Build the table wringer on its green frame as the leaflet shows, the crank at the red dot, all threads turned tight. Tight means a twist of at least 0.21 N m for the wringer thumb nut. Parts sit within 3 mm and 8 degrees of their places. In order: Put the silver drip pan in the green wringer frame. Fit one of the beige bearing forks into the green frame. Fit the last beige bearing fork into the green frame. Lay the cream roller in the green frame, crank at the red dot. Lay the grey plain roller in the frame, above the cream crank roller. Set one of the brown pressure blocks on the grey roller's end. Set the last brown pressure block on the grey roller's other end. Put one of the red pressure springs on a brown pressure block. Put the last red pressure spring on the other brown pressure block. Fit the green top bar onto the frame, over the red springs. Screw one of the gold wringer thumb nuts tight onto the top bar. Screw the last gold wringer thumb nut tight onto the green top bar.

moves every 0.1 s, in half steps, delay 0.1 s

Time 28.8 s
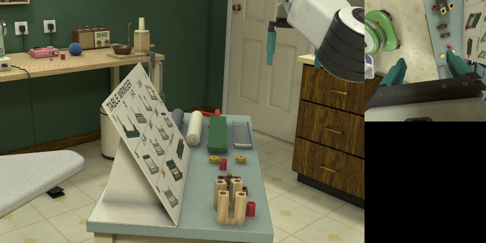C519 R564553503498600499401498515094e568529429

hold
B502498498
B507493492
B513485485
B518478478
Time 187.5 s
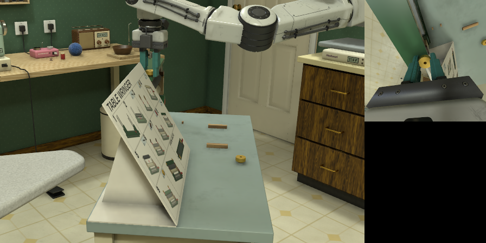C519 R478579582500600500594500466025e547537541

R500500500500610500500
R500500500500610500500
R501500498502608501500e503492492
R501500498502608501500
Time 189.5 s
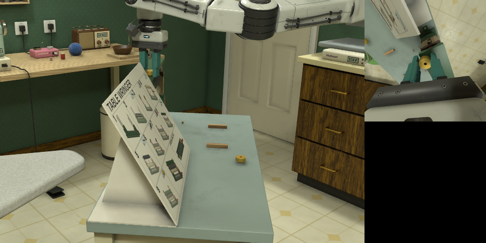C519 R478579582500600500406500535027e547531538

R502500501500542500500
R500500500500538500500
R500500500500524500500
hold
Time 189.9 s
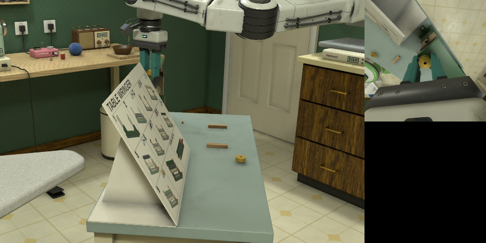C519 R478579582500600500420500560027e547531538

R500500500500502500500
hold
R500500500500504500500
R500500500500516500500
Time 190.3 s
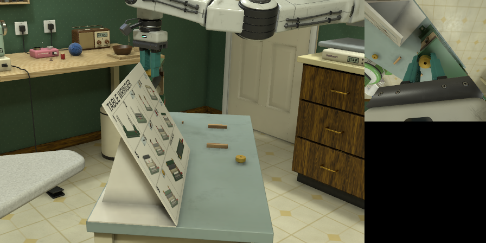C519 R478579582500600500420500560027e547530538

R500500500500532500500
R500500500500540500500
R500500500502538501500
R500500500500522500500
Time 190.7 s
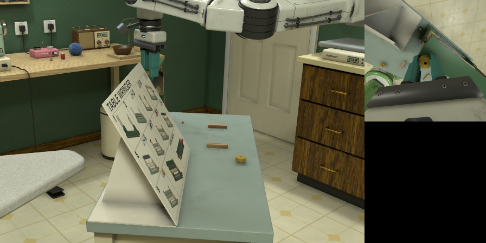C519 R478579582500600500436500577026e547530538

R500500500500510500500
hold
hold
R500500500500504500515
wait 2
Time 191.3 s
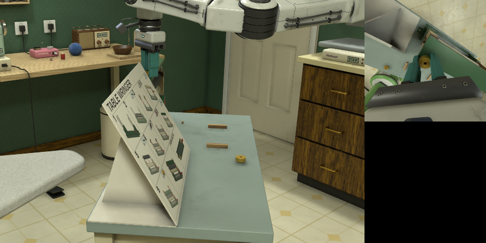C519 R478579582500600500441500581025e547530538

hold
hold
hold
R503492499
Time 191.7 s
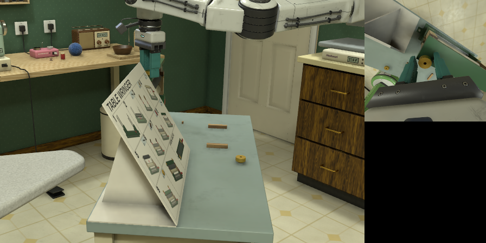C519 R478579582500600500442500581040e547530539

R503478499500498500500e500500500
R509462497500490500500e503502495
R522454495500476500500e507498485
R533454490500466500503
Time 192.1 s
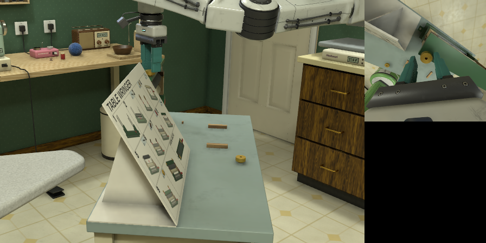C519 R479574582500600500437500578040e547530538

R538462489500462500500
R542470487500460500500
R543478485501460498500
R546484484501462498500
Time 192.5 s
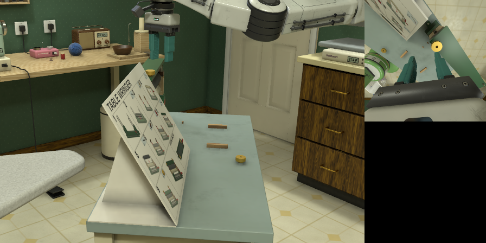C519 R489566579500600500416500554043e551531530

R547488483500462500500e524500463
R548494481500460500500e524496463
R548498481501460498500e527498462
R547506483501462498500e526508467
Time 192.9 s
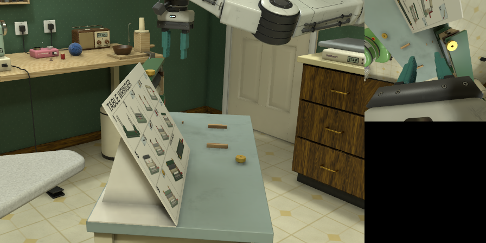C519 R497564576499600500405499531043e556531524

R546510480500462500500e530508465
R546514480500460500500e530498465
R544516481501460498500e534496462
R544520481501462498500e535502465
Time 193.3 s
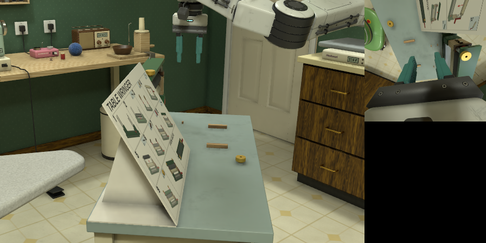C519 R507567572499600500400499502043e562532516

R542526479499462497500e535494465
R541526481500460500500e533480467
R539528480500460500500e536482466
R539528480501462498500e538484467
